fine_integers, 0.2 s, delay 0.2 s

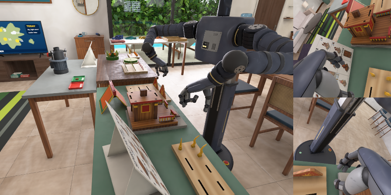R 292 -259 218, -1 1 -100, -70 71 1, 24, tips 15 28 124, 23 66 125, 6 67 125, -10 40 66, -21 39 60. L 551 320 301, 0 0 -100, -45 89 0, 68, tips 15 -5 125, 24 -88 125, 6 -88 125, -10 -40 66, -22 -39 59. Base. Camera 1028 725 632, -47 -76 -44, -85 52 1
29189,-25873,21788,11922,-29010,-153,2360,1521,2766,12421,2332,6579,12519,630,6672,12517,-994,4015,6595,-2145,3920,5968,55084,31954,30105,-7250,30559,38,6805,1505,-535,12460,2379,-8841,12528,628,-8840,12544,-971,-4022,6608,-2169,-3941,5931,0,0,0

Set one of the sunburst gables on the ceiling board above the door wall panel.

26552,-27694,19423,16175,-26769,-143,2380,1532,2734,12428,2331,6597,12524,628,6679,12514,-996,4015,6602,-2123,3922,5977,55079,31956,30099,-7250,30561,38,6797,1511,-546,12463,2389,-8907,12534,625,-8819,12544,-972,-4022,6612,-2074,-3951,5900,-11,-4,0
